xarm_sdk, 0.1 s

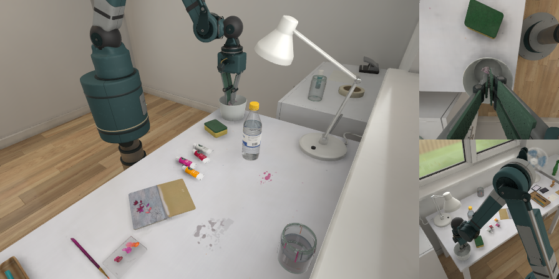R 583 -267 92, 0 0 -100, -71 70 0, 2. Camera 361 -1244 542, 9 82 -56, 99 -14 -4
arm.set_servo_cartesian([583.5, -267.4, 91.7, -180.0, 0.0, -134.8])
arm.set_gripper_position(9)

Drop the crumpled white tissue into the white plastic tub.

arm.set_servo_cartesian([584.3, -266.9, 84.7, -180.2, -0.1, -134.8])
arm.set_gripper_position(0)
